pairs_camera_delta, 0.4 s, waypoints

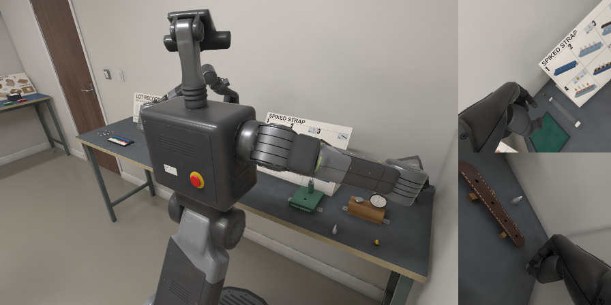R 733 179 1018, 39 89 24, 51 -43 75, 0, tips 15 36 125, 17 51 125, 6 44 70, -10 41 63, -21 40 56. L 13 -199 1259, 7 89 46, -78 34 -53, 12, tips 15 -28 124, 15 -66 125, 6 -44 74, -10 -40 66, -21 -39 59. Base. Camera 699, -7 -89 -45

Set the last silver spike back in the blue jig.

R: position x=-9 y=-3 z=+1 rotation rx=-0.1 ry=+0.0 rz=+0.1 thumb thumb_x=+0 thumb_y=+7 thumb_z=-2 index index_x=+1 index_y=-1 index_z=-1 middle middle_x=+0 middle_y=+0 middle_z=+1 ring ring_x=+0 ring_y=+0 ring_z=+0 little little_x=+0 little_y=+0 little_z=+0 | L: position x=+0 y=+0 z=+0 rotation rx=+0.0 ry=+0.0 rz=-0.1 grip=-1 thumb thumb_x=+0 thumb_y=+0 thumb_z=+0 index index_x=+0 index_y=+0 index_z=+0 middle middle_x=+0 middle_y=+0 middle_z=+0 ring ring_x=+0 ring_y=+0 ring_z=+0 little little_x=+0 little_y=+0 little_z=+0 | base forward=+0 left=+0 turn_left=+0.0
